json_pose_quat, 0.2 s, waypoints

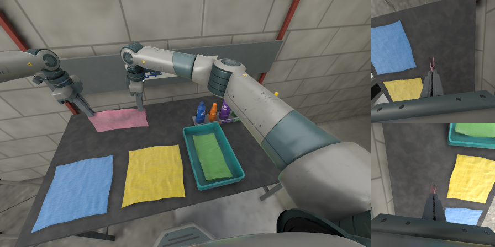R 694 94 210, 1 14 -99, -100 5 0, 2. L 704 324 210, -1 -14 -99, 100 -5 -1, 2. Base. Head -12 48. Camera 135 -14 685, 65 -14 -75, -21 -98 0
{"right": {"position": [0.694, 0.094, 0.210], "rotation": [0.049, -0.688, 0.723, 0.048], "gripper": 0.002}, "left": {"position": [0.704, 0.324, 0.210], "rotation": [0.046, 0.722, 0.688, -0.053], "gripper": 0.002}, "base": [0.000, 0.000, 0.000], "head": [-0.209, 0.837]}

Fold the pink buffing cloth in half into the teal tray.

{"right": {"position": [0.693, 0.091, 0.210], "rotation": [0.048, -0.691, 0.720, 0.048], "gripper": 0.000}, "left": {"position": [0.702, 0.321, 0.210], "gripper": 0.000}}
